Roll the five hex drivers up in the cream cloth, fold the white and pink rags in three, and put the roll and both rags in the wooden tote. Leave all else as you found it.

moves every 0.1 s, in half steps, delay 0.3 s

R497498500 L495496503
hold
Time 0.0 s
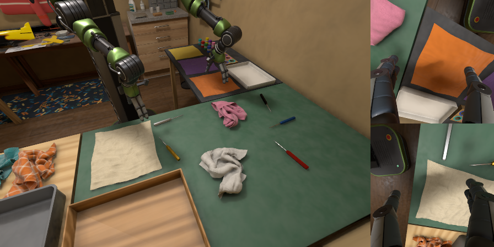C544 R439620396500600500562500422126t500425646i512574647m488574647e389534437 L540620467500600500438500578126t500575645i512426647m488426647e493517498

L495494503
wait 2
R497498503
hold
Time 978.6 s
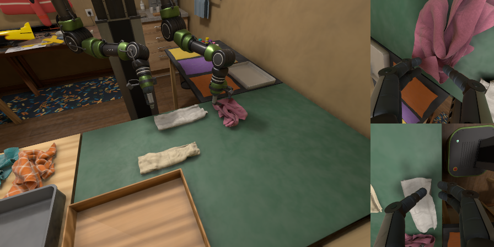C544 R453624409500600500465500594021t500480645i512519647m488519647e368564463 L546632424537588529429547447041t500530646i512471647m488471647e483561483

L505512504
L501514503
L499514502
L499512502
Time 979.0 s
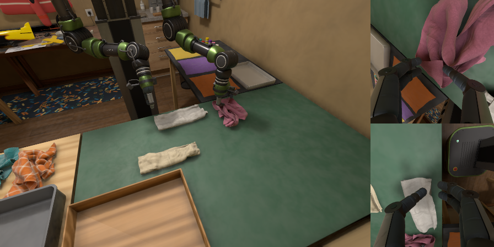C544 R453624409500600500465500594021t500480645i512519647m488519647e368564463 L549633426535587535439550439041t500530646i512471647m488471647e485561481

L499508504
L501506504
L502502507
L506500508
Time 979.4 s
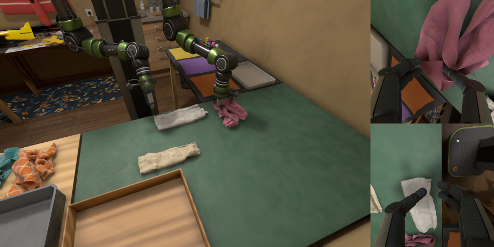C544 R453624409500600500465500594021t500480645i512519647m488519647e368564463 L550636426535586536440550438041t500530646i512471647m488471647e485560481

L507498511
L508498513
L510498514
L508498513
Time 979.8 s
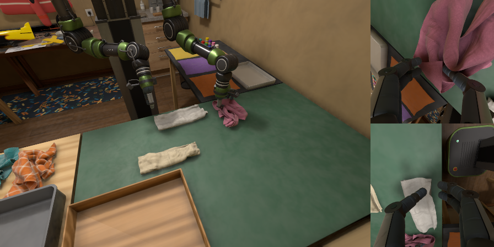C544 R453624409500600500465500594021t500480645i512519647m488519647e368564463 L550637427535586536439550438041t500530646i512471647m488471647e485560481

L505498510
L502498507
hold
hold
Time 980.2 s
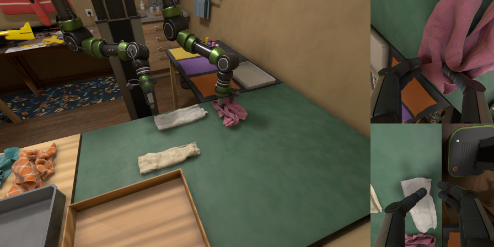C544 R453624409500600500465500594021t500480645i512519647m488519647e368564463 L552637429535586536439550438041t500530646i512471647m488471647e486561482

hold
L497500501497500501500
L497502503497498501500
L496504505497498503500
L495504507496496505500
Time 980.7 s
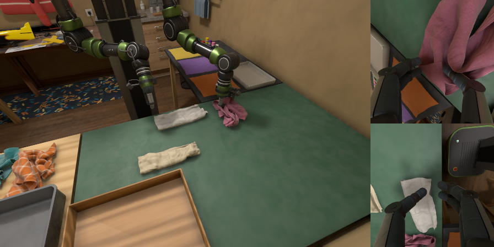C544 R453624409500600500465500594021t500480645i512519647m488519647e368564463 L552637429535586536439550438041t500530646i512471647m488471647e486561482

L494504506494496506500
L494506506494496506500
L495504507494496504500
L496504505
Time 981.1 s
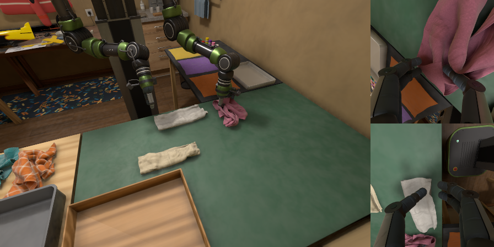C544 R453624409500600500465500594021t500480645i512519647m488519647e368564463 L552638430533588535439548436041t500530646i512471647m488471647e486561482

L497502503497498501500
hold
L497498501
hold
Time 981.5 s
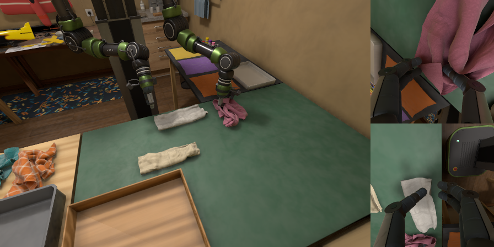C544 R453624409500600500465500594021t500480645i512519647m488519647e368564463 L551639431530590533439544434041t500530646i512471647m488471647e486561483

hold
Lt500495500i500505500m500505500
hold
Lt500495500i500505500m500505500
Lt500495500i500505500m500505500
Lt500495500i500505500m500505500
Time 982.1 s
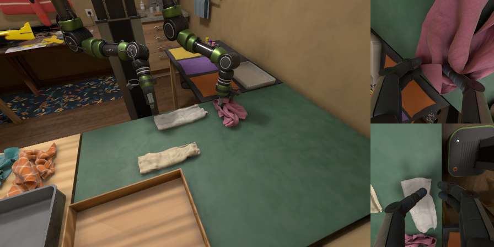C544 R453624409500600500465500594021t500480645i512519647m488519647e368564463 L551639431530590532440544434037t500528646i512473647m488473647e485561483

Lt500495500i500505500m500505500
Lt500495500i500505500m500505500
Lt500495500i500505500m500505500
Lt500494500i500505500m500505500
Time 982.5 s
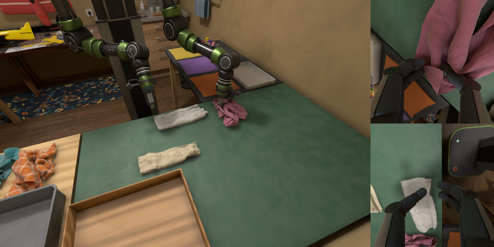C544 R453624409500600500465500594021t500480645i512519647m488519647e368564463 L551639431530590532440544434026t500522646i512479647m488479647e485561483

Lt500494500i500505500m500505500
Lt500494500i500505500m500505500
Lt500494500i500505500m500505500
Lt500494500i500505500m500505500
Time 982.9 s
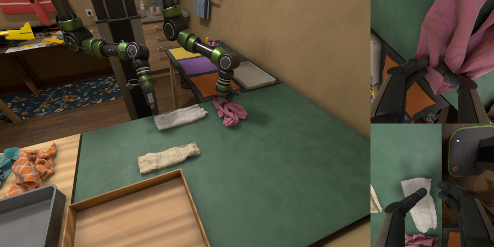C544 R453624409500600500465500594021t500480645i512519647m488519647e368564463 L551639431530590532440544434014t500515646i512484647m488485647e485561483

Lt500494500i500506500m500505500
Lt500494500i500506500m500506500
Lt500494500i500506500m500506500
Lt500494499i500506499m500507499
